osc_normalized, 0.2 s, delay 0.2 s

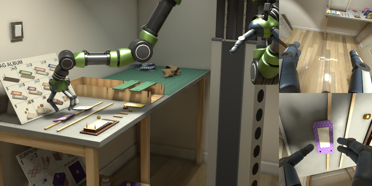R 548 -513 46, -7 18 -98, -42 88 20, 57, tips 0 -38 135, 12 36 137, -12 37 137. L 489 418 395, 76 31 -57, 38 -92 1, 126, tips 0 75 145, 12 -74 147, -12 -74 147. Base. Camera 1527 956 547, -69 -68 -24, -70 71 0

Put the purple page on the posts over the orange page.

[0.002, 0.005, -0.090, -0.015, -0.014, 0.007, 0.05, 0.000, -0.008, 0.008, 0.000, 0.010, 0.009, 0.000, 0.004, 0.006, 0.000, 0.000, 0.000, 0.000, 0.000, 0.000, -1.00, 0.000, 0.000, 0.000, 0.000, 0.000, 0.000, 0.000, 0.000, 0.000, 0.000, 0.000, 0.000]
